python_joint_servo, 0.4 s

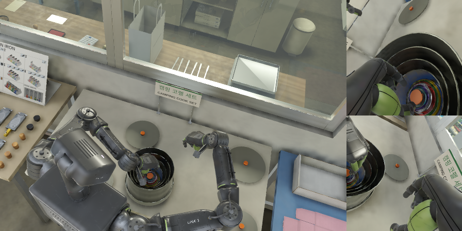R joints 91 48 -84 87 113 -67 -40, 521 -169 251, 0 0 -100, 25 97 0, 36, tips 15 11 124, 15 82 125, 6 43 74, -10 40 66, -21 39 59. L joints 72 17 -95 122 31 -87 80, 377 -47 121, 6 3 -100, -90 43 -4, 19, tips 15 -23 124, 15 -71 125, 6 -43 74, -10 -40 65, -21 -39 59. Torso joints 453. Base. Camera -200 -408 1441, 56 27 -78, 55 -83 9
right.servo_j([1.584, 0.836, -1.472, 1.517, 1.976, -1.163, -0.698])
right.gripper.move(0.036)
right.move_thumb(0.015, 0.011, 0.124)
right.move_index(0.015, 0.082, 0.125)
right.move_middle(0.006, 0.043, 0.074)
right.move_ring(-0.010, 0.040, 0.066)
right.move_little(-0.021, 0.039, 0.059)
left.servo_j([1.265, 0.299, -1.655, 2.130, 0.542, -1.514, 1.400])
left.gripper.move(0.019)
left.move_thumb(0.015, -0.023, 0.124)
left.move_index(0.015, -0.071, 0.125)
left.move_middle(0.006, -0.043, 0.074)
left.move_ring(-0.010, -0.040, 0.065)
left.move_little(-0.021, -0.039, 0.059)
torso.move(0.453)
base.move(0.000, 0.000, 0.000)

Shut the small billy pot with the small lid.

right.servo_j([1.586, 0.835, -1.471, 1.518, 1.976, -1.164, -0.697])
right.move_thumb(0.015, 0.012, 0.124)
left.servo_j([1.403, 0.486, -1.559, 2.247, 0.785, -1.337, 1.131])
left.gripper.move(0.023)
left.move_thumb(0.015, -0.020, 0.124)
left.move_index(0.015, -0.074, 0.125)
left.move_middle(0.006, -0.043, 0.075)
left.move_ring(-0.010, -0.040, 0.066)
left.move_little(-0.020, -0.039, 0.059)
torso.move(0.452)
